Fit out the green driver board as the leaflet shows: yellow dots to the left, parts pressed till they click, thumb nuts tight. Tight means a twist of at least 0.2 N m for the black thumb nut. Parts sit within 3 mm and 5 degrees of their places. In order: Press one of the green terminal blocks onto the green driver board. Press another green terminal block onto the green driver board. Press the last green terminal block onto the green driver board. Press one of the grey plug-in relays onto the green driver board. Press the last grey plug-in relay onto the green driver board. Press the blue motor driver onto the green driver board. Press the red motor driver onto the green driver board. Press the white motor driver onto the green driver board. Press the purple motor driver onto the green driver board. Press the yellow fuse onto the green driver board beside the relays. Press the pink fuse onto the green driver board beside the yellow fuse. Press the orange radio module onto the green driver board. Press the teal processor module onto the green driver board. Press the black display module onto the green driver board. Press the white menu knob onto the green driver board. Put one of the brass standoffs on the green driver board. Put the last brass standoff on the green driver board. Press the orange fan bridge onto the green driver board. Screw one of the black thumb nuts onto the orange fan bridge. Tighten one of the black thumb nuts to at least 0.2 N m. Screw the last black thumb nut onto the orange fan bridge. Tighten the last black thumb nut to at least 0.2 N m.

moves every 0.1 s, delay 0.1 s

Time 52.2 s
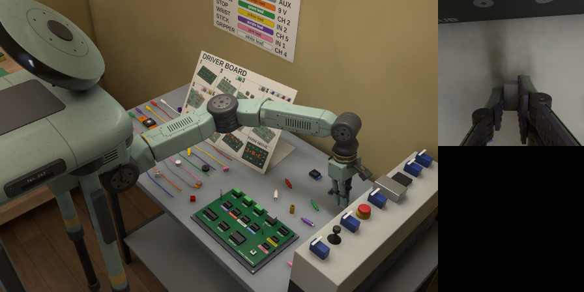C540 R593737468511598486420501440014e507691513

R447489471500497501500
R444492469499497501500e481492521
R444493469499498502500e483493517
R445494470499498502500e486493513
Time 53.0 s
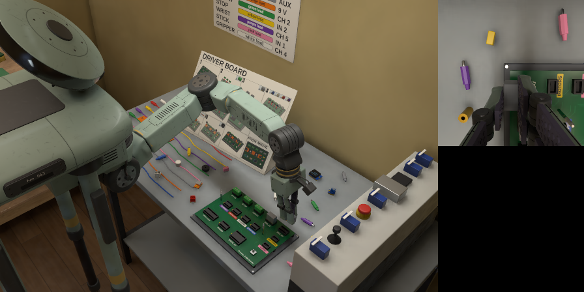C540 R551732447513598487425501434014e493682529

R496510495
R499506497
hold
hold
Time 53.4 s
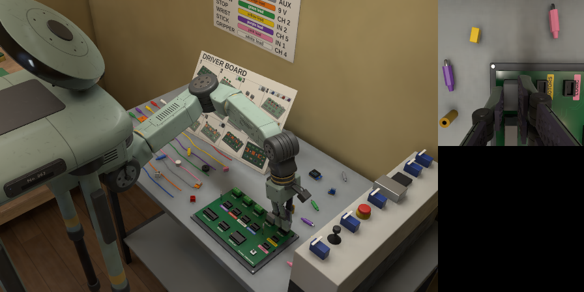C540 R548735445512598487425500434014e493683529

hold
R499503501501501501500
R499506502501501502500
R498508502501500502500
R498508502
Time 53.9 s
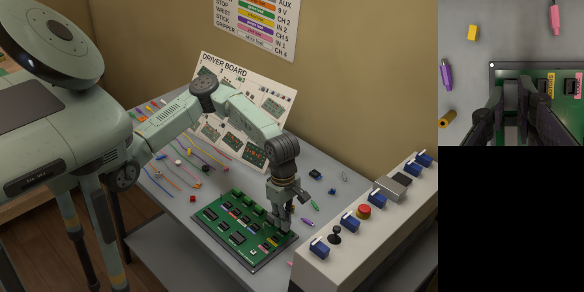C540 R548737446510599488424500435014e494683529

R499507501
R500509500
R500511500
R500514500
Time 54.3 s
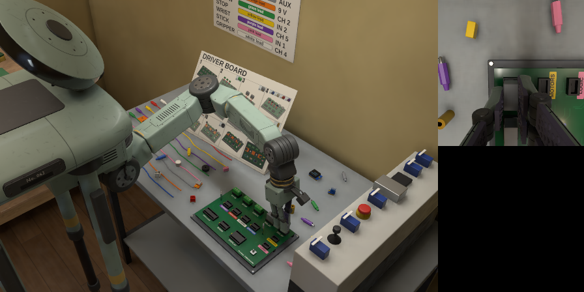C540 R548738446510599488424500435014e494684529

R500514500
R500513500
hold
hold
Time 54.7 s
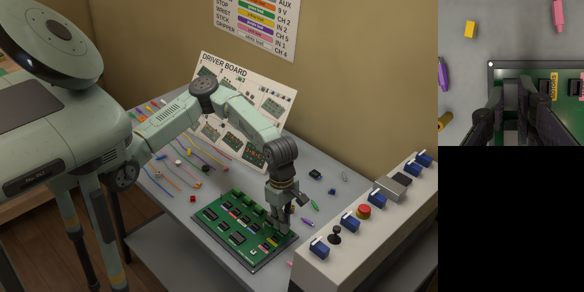C540 R548739446511599488424500435014e494685530

R500505500
R500499500
R500498500
hold
hold
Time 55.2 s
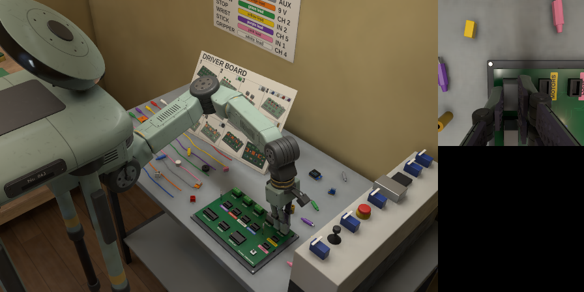C540 R548739446510599488424500435014e494684529

R500498500500500500510
R500498500500500500508
hold
hold
hold
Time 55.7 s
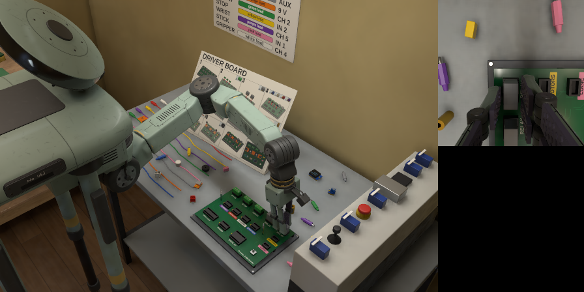C540 R548738446510599488424500435022e494684529

hold
R499491501500500500515
R499479503
R501465509500499501500
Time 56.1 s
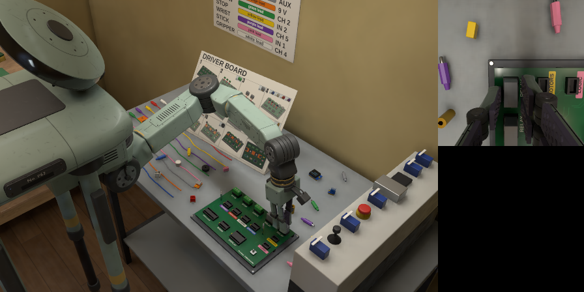C540 R548736446510599488424500435023e494683529

R507460515501497501500
R522475528502494502500
R538496538503490503500
R547509545503487504500
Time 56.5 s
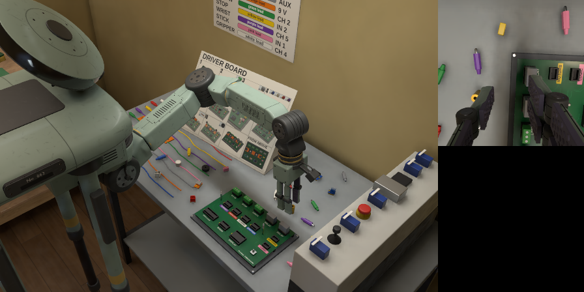C540 R554723455508599491429499430037e491677529

R548512545503486504500
R547512544504486503500
R546512543504486503500
R546513543503487503500
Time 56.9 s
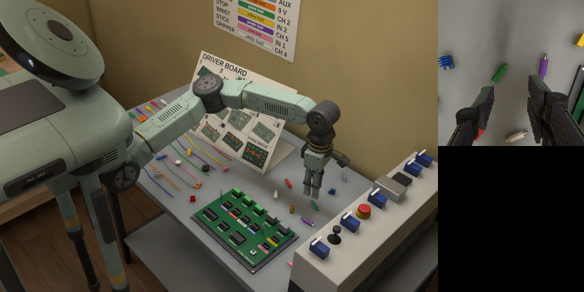C540 R575727473504600496444499417037e497680524

R542514539503489502500
R531516529503493501500
R519518517502496500500
R510516509
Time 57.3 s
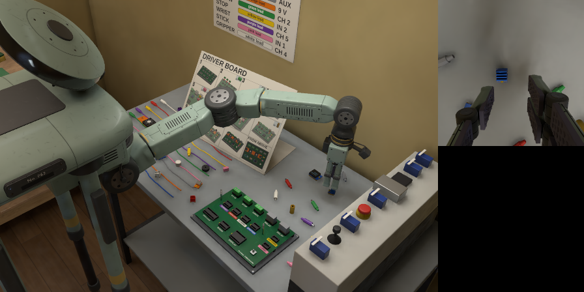C540 R592734487500600499457499410037e506686512

R504512503
R501507501
hold
R500500500500500500500
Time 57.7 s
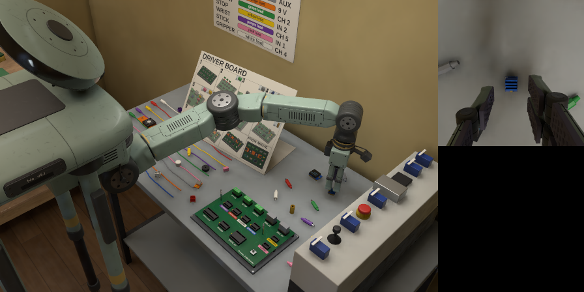C540 R593738488500600500457500410037e507687512

hold
R501500500
hold
hold
R500508500500500500489
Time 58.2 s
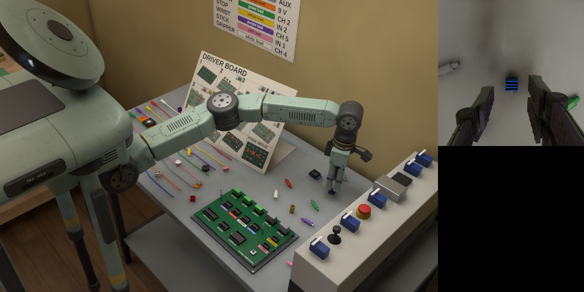C540 R593738488500600500457500410037e507687512

R500515500
R500519500
R500517499
R500511499
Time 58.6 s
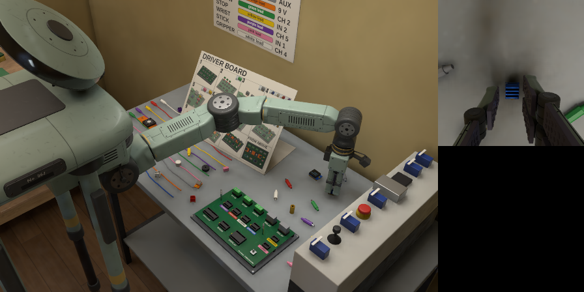C540 R593744488500600500457500410026e507690513

hold
hold
R500500500500500500480
hold
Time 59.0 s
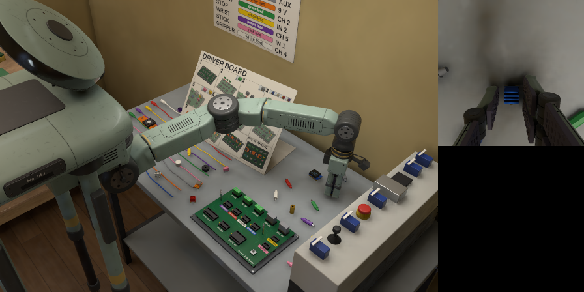C540 R593746488500600500457500410026e507691513

hold
hold
hold
hold
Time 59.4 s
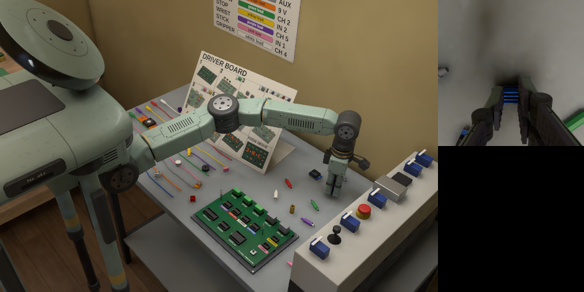C540 R593746488500600500457500410015e507691513

hold
hold
hold
hold
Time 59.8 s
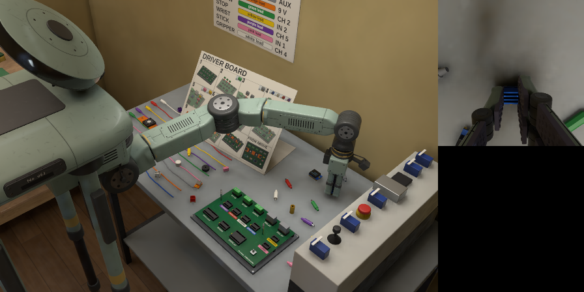C540 R593746488500600500457500410014e507691513

R498491499
R494481496
R483473488500502500500
R470472479500505500500
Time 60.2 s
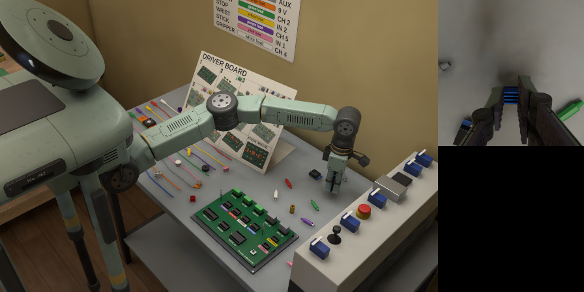C540 R591740486500600500457500410014e506689514

R458476471500508500500
R451483466500509501500
R448486463499510502500
R447487463499511502500
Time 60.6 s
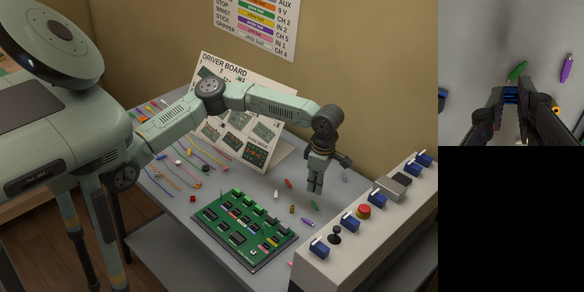C540 R573731474501600501447501415014e498681523

R447487463499512501500
R448488464500512501500
R448488463499512502500e492493504
R449490464499510502500e495494501
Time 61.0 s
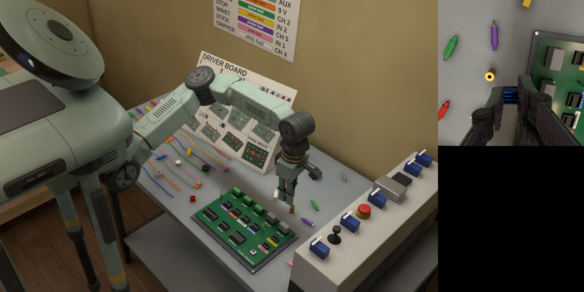C540 R549726460501600501433501426014e491675528

R454502467500508501500e498497500
R460515471500506501500
R477524483499504501500
R491526493
